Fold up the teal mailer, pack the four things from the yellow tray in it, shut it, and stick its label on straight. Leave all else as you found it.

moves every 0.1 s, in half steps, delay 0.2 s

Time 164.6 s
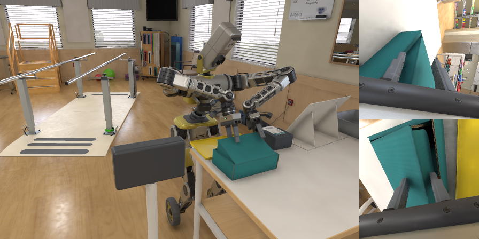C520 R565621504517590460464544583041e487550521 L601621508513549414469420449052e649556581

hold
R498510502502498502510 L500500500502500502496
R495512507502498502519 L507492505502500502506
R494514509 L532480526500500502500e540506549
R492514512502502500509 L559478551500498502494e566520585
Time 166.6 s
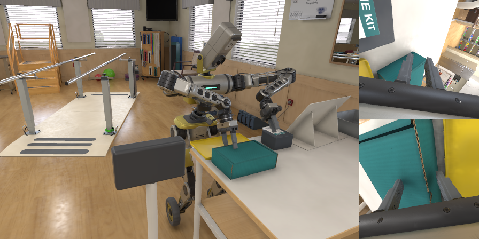C520 R563630508518590460464543583064e488552520 L623616528513561422511421440024e667563617

R478454470500476500494
R472456465502470500500 L500500500
R474460464500472500500
R483476477500482500500e467496511
hold
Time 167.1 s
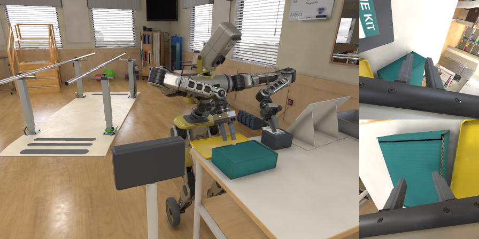C520 R558617502524590463451544576051e475549522 L623616528513561422510421439024e667563618

hold
R500500500
B499500501
B491500509
B476499524
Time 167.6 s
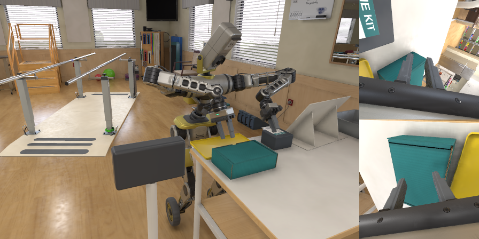C520 R556614499527590466445544571051e471548524 L623616528513561422510421439024e667563618

R501498504 L501498504 B460499540
R501498506 B450498550
L501498504 B449498551
R500500500 B455498545
B468499533
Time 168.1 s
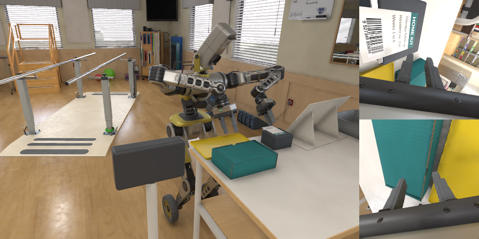C520 R565614519531590469437544564051e476548531 L627616555522561424518421441024e662563645

B484499517
R499504496 L499504494
hold
L500500498
hold
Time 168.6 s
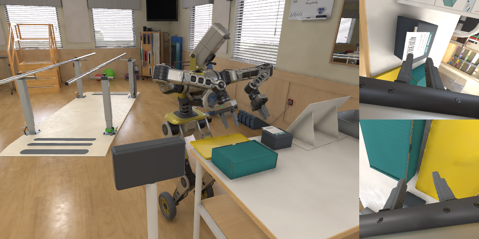C520 R568614531533590471432544559051e480548538 L627616573528561426522421443024e653563671

hold
hold
R488500460500490500500 L500514500
R477498417500482500500 L500528500
R471498396500478500500 L498534498
R474498399500478500500 L500532498500500500503
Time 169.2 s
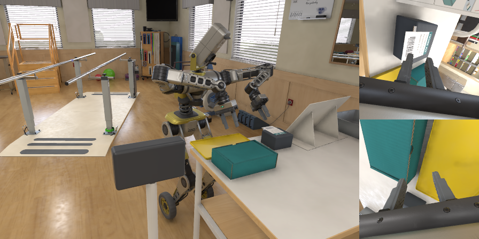C520 R567613529534590472430544557051e478550538 L627617573528561426522421443024e653564669

R474498399500478500500 L500532498
R475502399498478500476e495524495 L501532496e504526491
R479504398498478500500e509524492 L503524493e503522493
R486504399498476500466e526528489 L506514491e502510491
R489508396500476500500e542530487 L505506485e500502488
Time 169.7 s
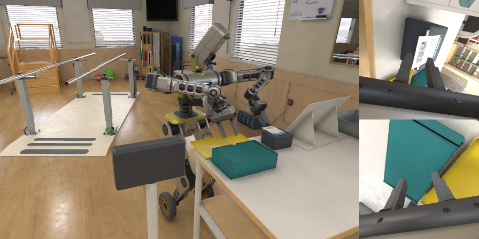C520 R560613501539590480421543543034e471558536 L627625572528561426522421443027e654568667

R493510404498480500500 L505506485502502500495
R496506440498488498500 L504504489
R500500478 L505500493500500500500
R499498496 L501500496
hold
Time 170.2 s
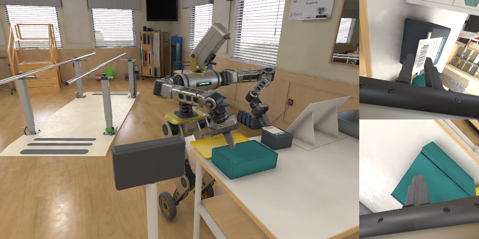C520 R558615478542590488414544528000e481565533 L628628569528562427522422442022e654570664

hold
L500500502500500500489
hold
hold
hold
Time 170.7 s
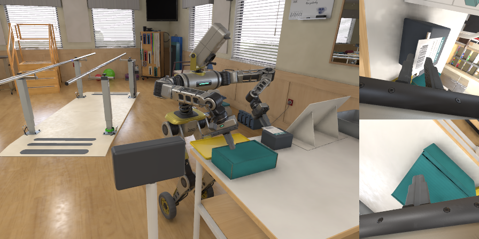C520 R557615477542590487414544527000e481565533 L629628569528562427522421442015e654570664

L500498500500500500489
hold
L500508500
hold
hold
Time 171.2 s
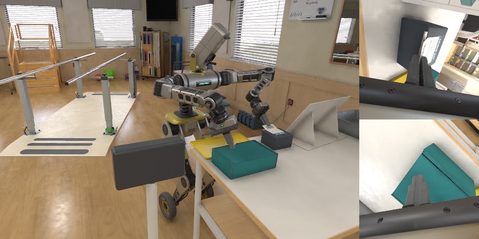C520 R557615477542590487415544527000e481565533 L629626568528561426521420443003e654569664

hold
hold
hold
R502502498
L500512502504500501500
hold
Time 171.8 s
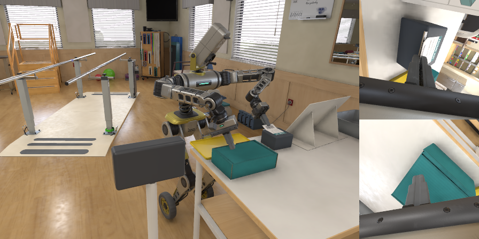C520 R557615477542590487415544527000e481565533 L629626568528560425521420444003e654570664

hold
L500494500
L500476500
L498460502502500502500
L495442505500500500500
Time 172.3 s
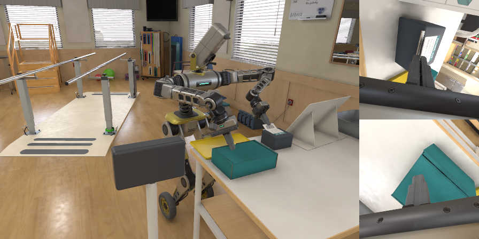C520 R558616477542590487414544527000e481565533 L629625568528560425521420444000e654569664

L489432496495500497500
L480432480491498496500e494464479
L464456452491498496500
L450482424491500496500
L443498411489500496500
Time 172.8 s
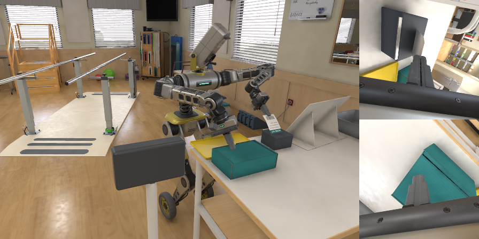C520 R558615477542590487414544527000e481565533 L626609566530557423520418447000e653563665

L443500410489500496500
L443500411489500496500
L445500411489500496500e453504397
L445500411489498496500e448506404
L443500411489500496500e443512411
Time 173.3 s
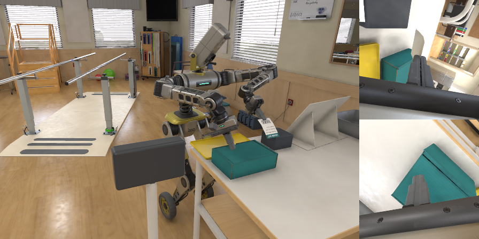C520 R558615477542590487414544527000e481565533 L611609542532548419517413455000e646561635

L443502411489500496500e441520418
L443502411489500496500e436518425
L436504417491500496500
L430506424489500496500
L420508437489500496500
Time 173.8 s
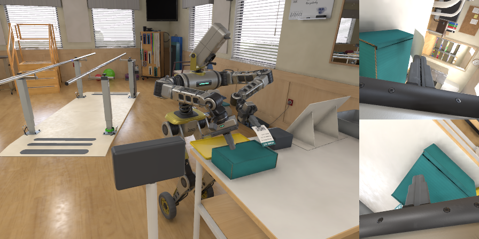C520 R558615477542590487414544527000e481565533 L596609518535539415514408463000e631564612

L412512448489500496500e416524448
L407514462489500496500
L411514471489500496500
L442510485
L479504496498500498500
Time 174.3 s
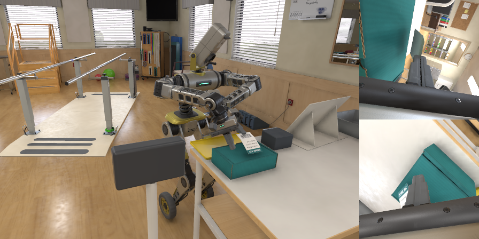C520 R557615477542590487414544527000e481565533 L573612504536530412511405473000e609571596

hold
hold
hold
hold
L502498500
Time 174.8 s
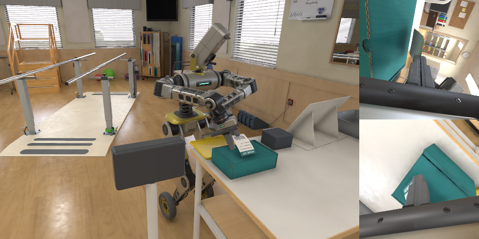C520 R558615477542590487414544527000e481565533 L568613503537528411510404474000e602574594

L502500498
L502500498
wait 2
R517502505 L500512502500498500500
R534506507 L500524502
R543510510 L499528504
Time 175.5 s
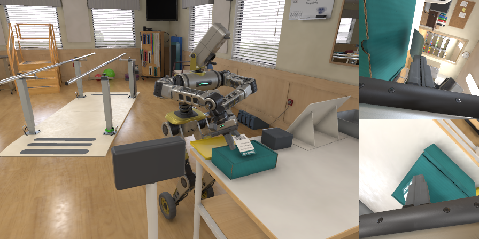C520 R558615477542590487414544527000e481565533 L568613502536528411510404474000e602574594

R541510512 L499524504
R541508512500498500500 L497522507
R541508510 L497522507
R541510510 L497522507
R539512512e533500503 L497522507e492506502
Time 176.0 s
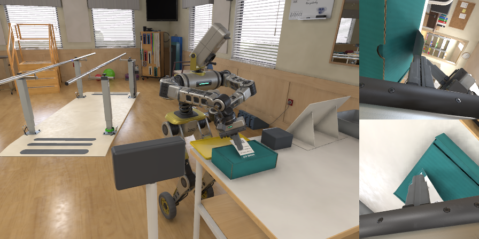C520 R567617480542590487414544527000e489567533 L568619503537527411510404475000e601578593

R537518513 L499522504
R533522512 L499520504
R520532506 L498514502
R507536503
R498534500
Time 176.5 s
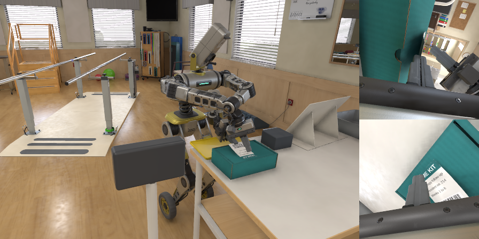C520 R578621483542590487414544526000e498568534 L568624505537527411511404475000e600581593

R498526500 L500498500500500500510
R500512500 L500496500500500500508
L498496500500500500509
L500494500
L500494500
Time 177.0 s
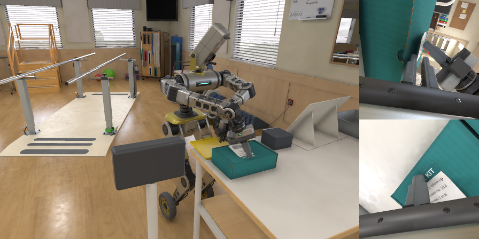C520 R578627483543590487414545526000e498571534 L567625505537527411510404475007e600581593

L496496511
L493498524
L493498534504500501500
L498500539509500502500
L506506548516500507500
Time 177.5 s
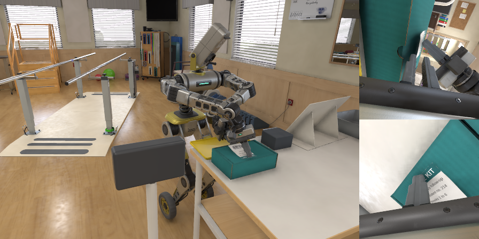C520 R578627483543590487414545526000e498571534 L566623508537527411510404475013e601580593

L517514554522500510487e542482514
L525540544525500511500e538494515
L528562527522500510500
L525556503516500507500
R498510502 L520534486509500502500
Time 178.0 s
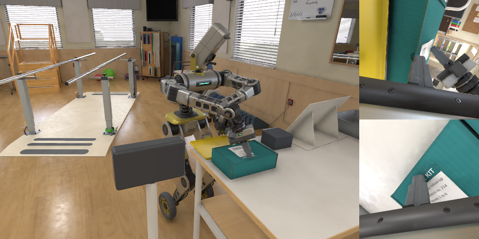C520 R578627483543590487414545526000e498571534 L569627520535543417516410461000e610577597

R493510516 L511514484
R486510531
R480512545e460486496
R481512547e461480500
R481512547e465488499
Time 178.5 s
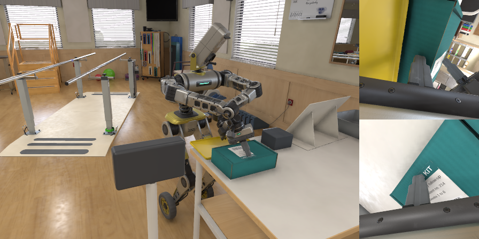C520 R577627485543589486415545526000e494570533 L573635520534550420519413454000e612581598

R481512547e467488500
R481512549e468488502
R481512549
R481512547
R481512547
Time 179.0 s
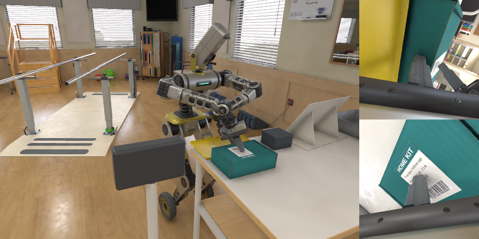C520 R573628496543589485415546526000e485566533 L573635520534550420519413454000e612581598

R481512547
R482512542
R487514527
R493510514
R493486506
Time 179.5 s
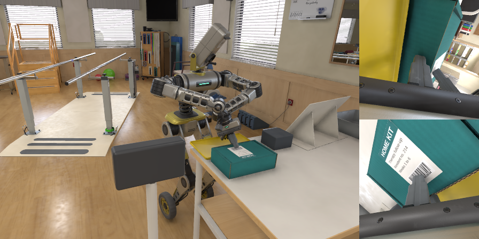C520 R569628506543589485415546526000e478564534 L573635520533550420519413454000e612581598

R485458499505500503525
R464434483502506500500e467472511
R438432474500510500540
R422436467500512500528
R418440466500512502531
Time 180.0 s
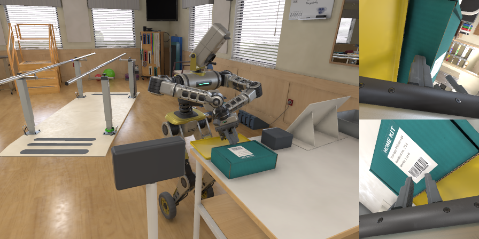C520 R565620506542590486415544528025e474560535 L573635519533550420519413454000e612581598

R416440466500512502500
R420444467500512500500e446490523
R451464479500508500500
R482488493
hold
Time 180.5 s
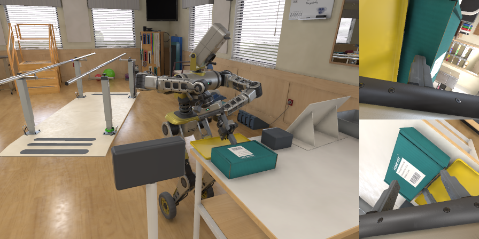C520 R543604497540590482418544537080e457557540 L573635519534550420519413454000e612581598

R502502500
hold
hold
L480502494502502502500
L463504489504504501500
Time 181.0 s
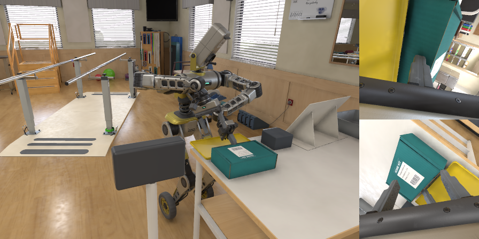C520 R541602496540590481419544538080e456557541 L573635519534550420519413454000e612581598

L472506481504504501500
L494504473502502502500
R500500500 L512502461505500503500
L519502451505500503500
L522500449504500501500e487498495
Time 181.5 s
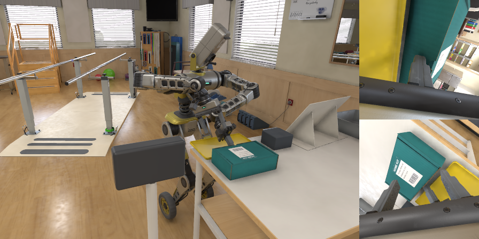C520 R541602496540590481419544538080e456557541 L568636514531553421519415451000e608582596

L520500449504500501500e480498492
L519500451504500501500e480502494
L518500456505500503500e480504494
L514500467
L507500484505500503500
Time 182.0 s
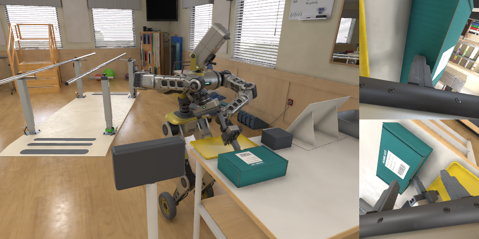C520 R541602496540590481419544538080e456557541 L574636501530557424520418447000e604582594

L492498530513500505500
L477494576520500508500
L469492600524500509500
L470496602524500509500e537472513
L470500604524500509500
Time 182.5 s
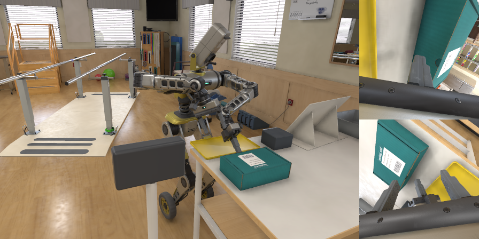C520 R541603496540590481419544538080e456557541 L572635508527567431525426438000e605581595

L470500604526500509500
L468500604526500509500
L468500604526498509500
L470500606524498509500e516490509
L470500606524500509500
